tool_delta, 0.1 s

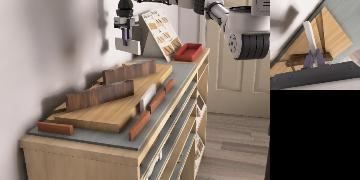R -46 298 1525, 0 100 0, 78 0 62, 12. Base. Camera 477, -1 33 94, 100 3 0

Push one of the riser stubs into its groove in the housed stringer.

R526538514500500505488 B500500500
